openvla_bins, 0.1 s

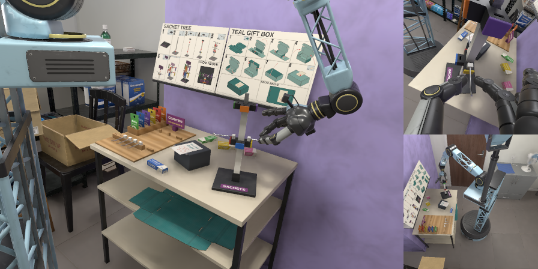R 223 5 941, -71 42 56, 30 -55 78, 12, tips 0 -19 176, 30 115 165, 0 16 178, -30 114 165. Base. Camera 552, 7 -93 -37

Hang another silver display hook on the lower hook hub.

136 119 123 129 129 130 20 128 128 128 128 129 127 128 128 128 128 129 126 128 128 128
